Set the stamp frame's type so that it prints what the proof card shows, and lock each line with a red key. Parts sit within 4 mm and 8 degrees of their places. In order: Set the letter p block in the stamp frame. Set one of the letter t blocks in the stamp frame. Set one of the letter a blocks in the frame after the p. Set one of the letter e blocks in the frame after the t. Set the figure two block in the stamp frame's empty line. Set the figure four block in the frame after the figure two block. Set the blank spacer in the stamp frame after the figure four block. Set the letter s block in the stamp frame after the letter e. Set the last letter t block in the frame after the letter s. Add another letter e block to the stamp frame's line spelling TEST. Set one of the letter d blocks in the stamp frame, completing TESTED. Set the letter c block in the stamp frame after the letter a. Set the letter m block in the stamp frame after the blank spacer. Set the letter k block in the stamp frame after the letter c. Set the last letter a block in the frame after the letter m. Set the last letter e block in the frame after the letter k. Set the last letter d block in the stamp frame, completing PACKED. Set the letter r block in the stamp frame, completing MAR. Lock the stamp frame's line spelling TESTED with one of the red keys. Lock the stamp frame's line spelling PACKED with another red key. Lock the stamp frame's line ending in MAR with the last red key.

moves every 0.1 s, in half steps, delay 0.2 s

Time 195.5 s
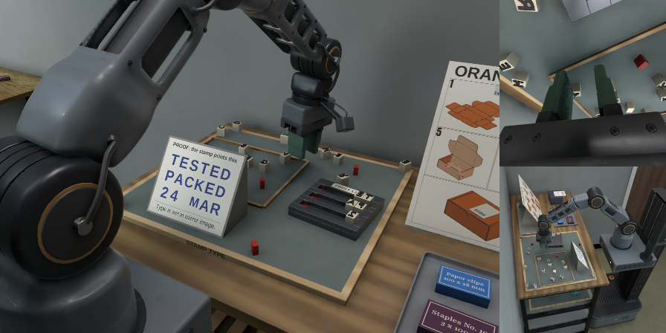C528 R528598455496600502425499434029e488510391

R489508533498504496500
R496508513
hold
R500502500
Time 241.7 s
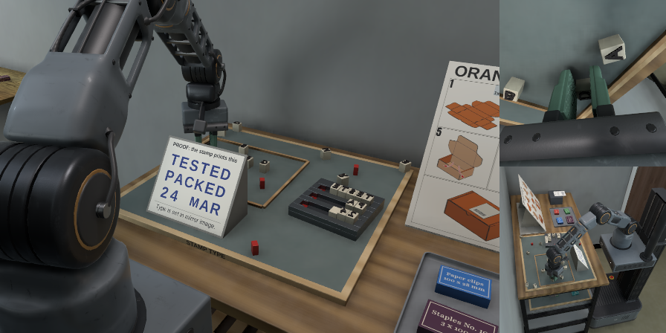C528 R479609473499600500402499481019e465514403

R512452492500514500500
R524450482500530500500
R544466469500550500500
R559486458499568499500
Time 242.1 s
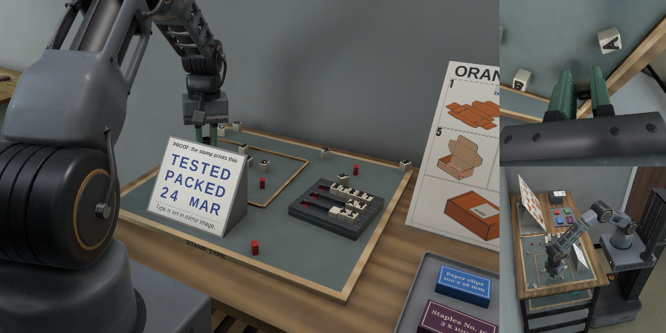C528 R481602472499600501401500488019e466509399

R568496454499578499500
R568498451499580499500
R568498451500580500500
R568498451500580500500
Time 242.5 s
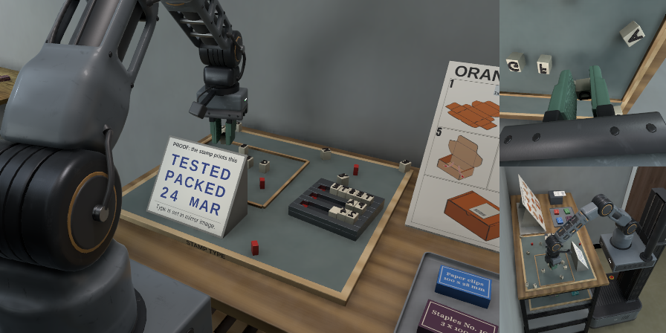C528 R493598463500600501408500539019e472504393

R569498452499580499500
R569498452499580499500
R569498452500580500500
R568498451500580500500
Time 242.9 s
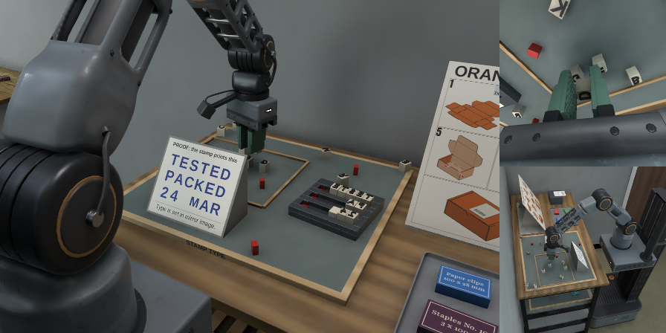C528 R508598452500600500445500584019e478502388

R568500451499580499500
R568498454499580499500
R568498454500580497500
R565498454501578499500
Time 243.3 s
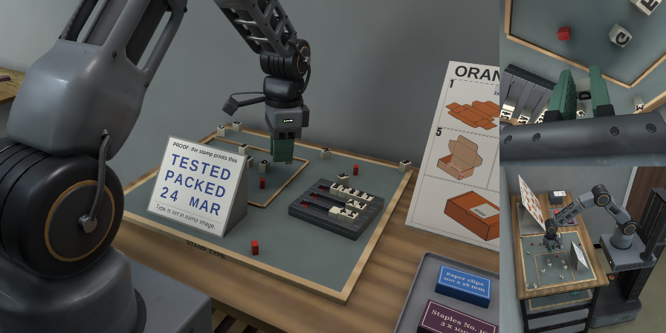C528 R523598442500600500502500600019e484501383

R554500460500566500500
R542504471500548500500
R525510484499528499500
R508512494
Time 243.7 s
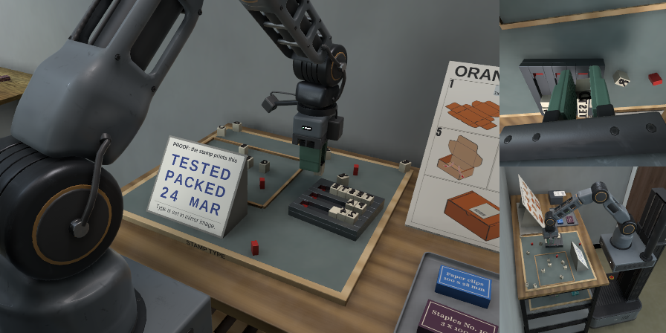C528 R536598433500600500552500585019e490501380

hold
R500504500500500500500
R500500500
R500500500
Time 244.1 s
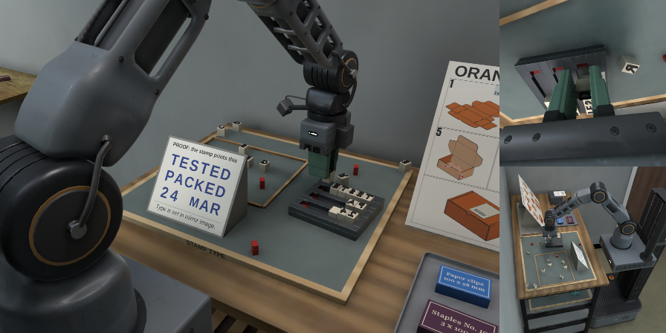C528 R538599431501600500559500580019e491502380

hold
R499510499
R499518499
R501520499
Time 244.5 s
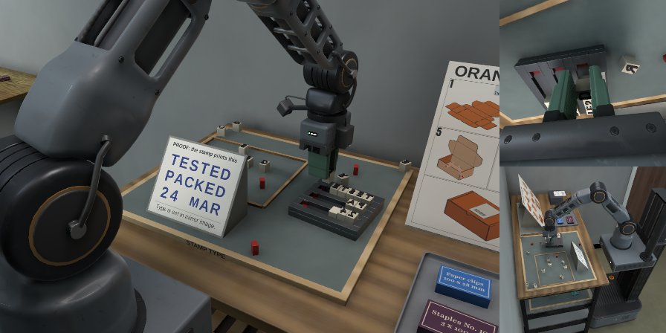C528 R538600431501600500560500580019e491502380

R504516498
R504514498
R501514499
R500512500
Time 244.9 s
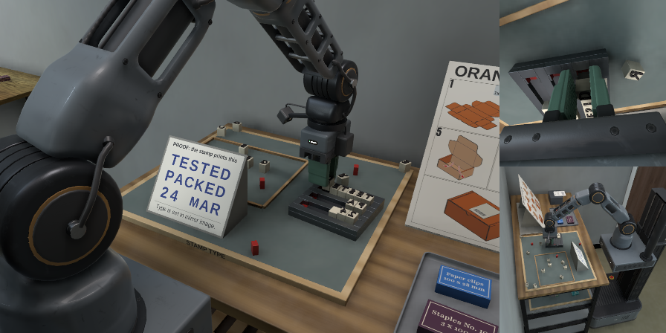C528 R538604431501600500560500580019e492504381

R499512499
hold
R500502500
hold
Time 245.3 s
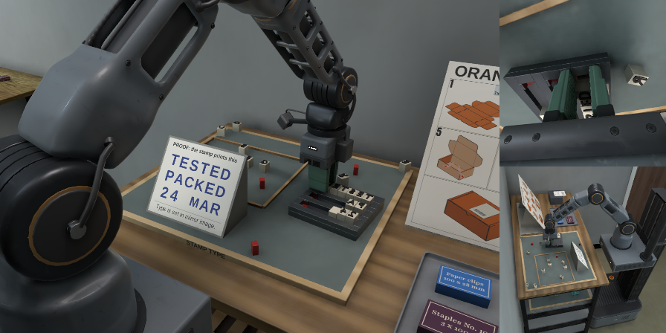C528 R538606431501600500560500580019e493505382

hold
R500500500500500500510
R500500500500500500505
hold
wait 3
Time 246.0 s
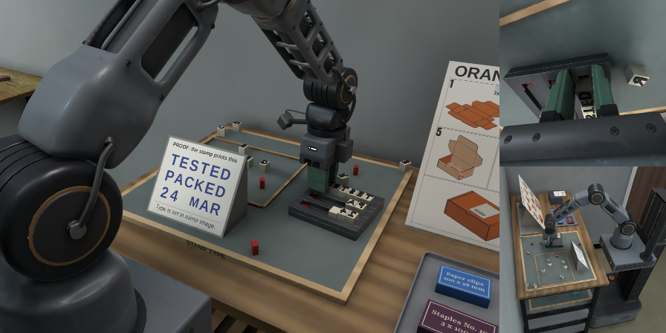C528 R538606431501600500560500580024e493505382

R500494500
R499480501
R494468510503492500500
R482462527507478498500
R463470550510460495505
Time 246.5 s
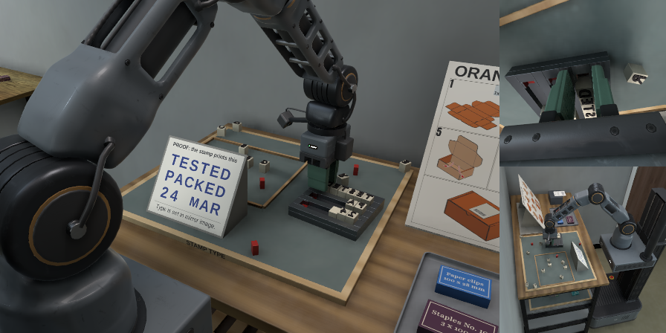C528 R538604431501600500559500581024e491503381

R446486573515442492500
R434496586516430491500
R432498592519426488500
R430498593519426485500
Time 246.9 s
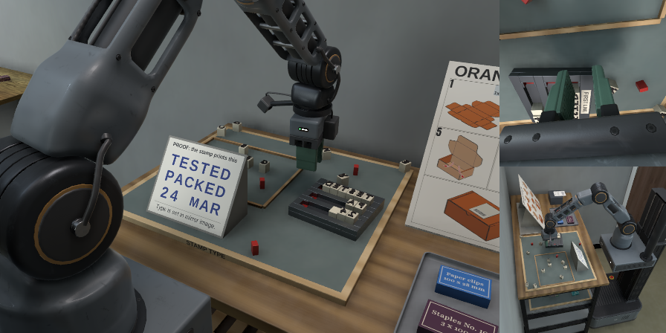C528 R529599443503600509528490595029e485501383

R429498595517426481500
R429498595517426478500
R430498593516428476500
R430498593515428474500
